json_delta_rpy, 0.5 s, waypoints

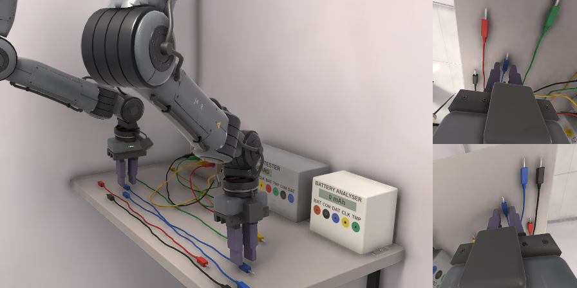R 143 -265 28, -3 -10 -100, -96 29 0, 22. L 299 249 29, 3 10 -99, 96 -29 0, 22. Base. Camera -576 -779 476, 75 61 -25, 63 -78 1

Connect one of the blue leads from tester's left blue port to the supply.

{"right": {"position": {"x": -0.4, "y": -0.6, "z": -13.6}, "rotation": {"roll": 0.0, "pitch": -0.1, "yaw": 0.0}, "grip": 0.00}, "left": {"position": {"x": 0.1, "y": -0.4, "z": -14.1}, "rotation": {"roll": -0.1, "pitch": -0.1, "yaw": -0.5}, "grip": 0.00}}
